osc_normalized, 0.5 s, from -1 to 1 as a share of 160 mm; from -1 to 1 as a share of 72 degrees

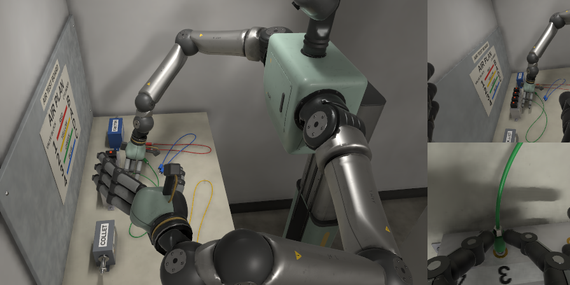R 607 -230 931, 32 11 -94, -6 99 10, 8, tips 0 -13 144, 23 77 145, 0 12 146, -23 78 145. L 510 359 1484, 28 -96 -10, -91 -23 -34, 126, tips 0 76 145, 23 -74 147, 0 -74 147, -23 -74 147. Base. Camera 472 839 1939, -15 -76 -63, -99 15 5

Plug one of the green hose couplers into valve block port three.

[-0.001, 0.005, -0.001, 0.000, 0.000, 0.000, 1.00, 0.000, -0.017, 0.001, 0.000, 0.000, 0.000, 0.000, 0.019, 0.008, 0.000, 0.000, 0.000, 0.000, 0.000, 0.000, 0.000, 0.000, 0.000, -1.00, 0.000, 0.000, 0.000, 0.000, 0.000, 0.000, 0.000, 0.000, 0.000, 0.000, 0.000, 0.000, 0.000, 0.000, 0.000]
